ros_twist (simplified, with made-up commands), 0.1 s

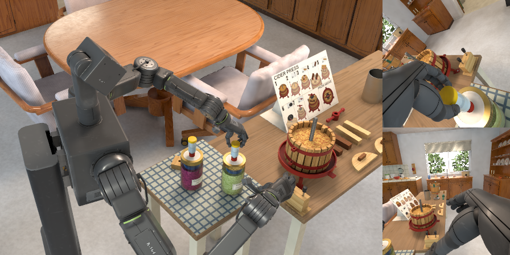R 525 -277 434, 24 75 -62, 96 -7 29, 81, tips 13 -10 103, 18 89 104, 3 90 105, -11 90 102, -24 88 86. L 613 102 250, 2 -2 -100, -95 32 -2, 32, tips 13 -17 104, 19 -61 105, 3 -63 105, -10 -55 102, -23 -57 92. Base. Camera -104 -1075 1441, 32 71 -63, 92 -40 1

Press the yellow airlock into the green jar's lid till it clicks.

right_twist: {linear: {x: -0.006, y: 0.000, z: 0.003}, angular: {x: 0.00, y: 0.00, z: 0.00}}
right_gripper: {position: 0.081}
right_thumb: {thumb_x: 0.000, thumb_y: 0.000, thumb_z: 0.000}
right_index: {index_x: 0.000, index_y: 0.000, index_z: 0.000}
right_middle: {middle_x: 0.000, middle_y: 0.000, middle_z: 0.000}
right_ring: {ring_x: 0.000, ring_y: 0.000, ring_z: 0.000}
right_little: {little_x: 0.000, little_y: 0.000, little_z: 0.000}
left_twist: {linear: {x: -0.022, y: 0.004, z: 0.135}, angular: {x: -0.03, y: -0.07, z: 0.00}}
left_gripper: {position: 0.041}
left_thumb: {thumb_x: 0.001, thumb_y: 0.024, thumb_z: 0.000}
left_index: {index_x: -0.005, index_y: -0.016, index_z: 0.000}
left_middle: {middle_x: 0.000, middle_y: -0.016, middle_z: 0.002}
left_ring: {ring_x: 0.000, ring_y: -0.040, ring_z: 0.000}
left_little: {little_x: 0.000, little_y: -0.034, little_z: 0.000}
cmd_vel: {linear: {x: 0.000, y: 0.000}, angular: {z: 0.00}}
